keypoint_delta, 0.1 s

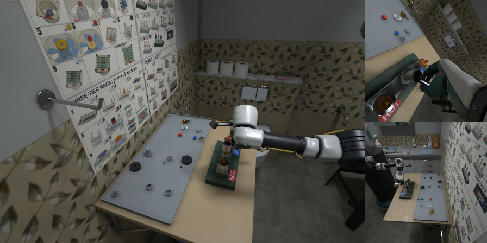R 211 520 599, 14 99 -4, 9 3 100, 13, tips 16 33 124, 24 60 125, 6 61 125, -10 43 56, -22 42 51. Base. Camera 638, -2 55 84, 100 3 0

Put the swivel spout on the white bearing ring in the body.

R500502500501501513499500488t501521492i498490496m500489495r500500500l500500500 B500500500
